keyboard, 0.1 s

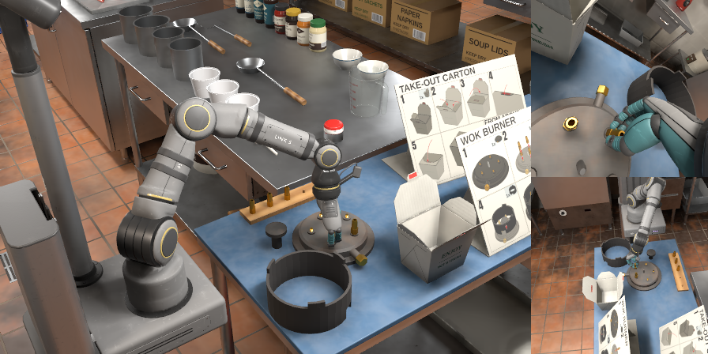R 112 965 1196, 0 93 37, 2 37 -93, 11, tips 14 27 104, 20 49 104, 4 53 105. Base. Camera 1906, -3 55 83, 100 5 0

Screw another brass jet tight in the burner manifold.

> x11 thumb -1 -6 1 index 0 2 0 middle 0 5 2
